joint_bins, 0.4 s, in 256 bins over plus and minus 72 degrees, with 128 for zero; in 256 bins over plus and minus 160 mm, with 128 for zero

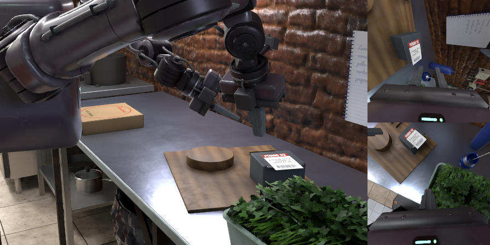R joints 124 55 -110 122 -64 11 -62, 478 -141 265, 30 28 -91, 68 -73 -1, 0. L joints 109 66 -124 130 -17 -38 18, 548 145 227, 82 -29 -50, 46 -17 87, 30. Torso joints 808. Base. Camera 121 -929 519, 24 93 -27, 97 -25 -1

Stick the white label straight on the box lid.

128 128 128 128 128 128 128 1 128 128 128 128 128 128 128 69 128 135 99 127
